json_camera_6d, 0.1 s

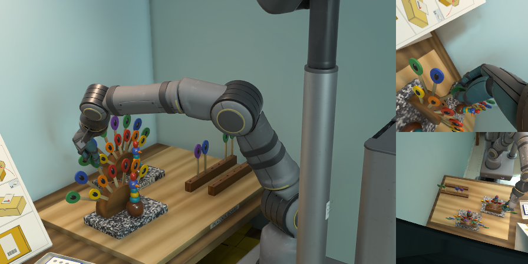R -254 68 1341, 26 78 57, -76 -21 62, 4, tips 13 32 104, 19 48 105, 3 50 104. Base. Camera 717, -2 -94 -35
{"arm": {"position": [-0.254, 0.068, 1.341], "rotation": [-0.600, 0.596, -0.534, -0.757, -0.206, 0.620], "gripper": 0.004, "thumb": [0.013, 0.032, 0.104], "index": [0.019, 0.048, 0.105], "middle": [0.003, 0.050, 0.104]}, "base": [0.000, 0.000, 0.000]}

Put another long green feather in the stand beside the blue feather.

{"arm": {"position": [-0.254, 0.068, 1.341], "rotation": [-0.599, 0.596, -0.534, -0.757, -0.206, 0.620], "gripper": 0.005, "thumb": [0.013, 0.031, 0.104], "index": [0.019, 0.050, 0.105], "middle": [0.003, 0.051, 0.104]}, "base": [0.000, 0.000, 0.000]}
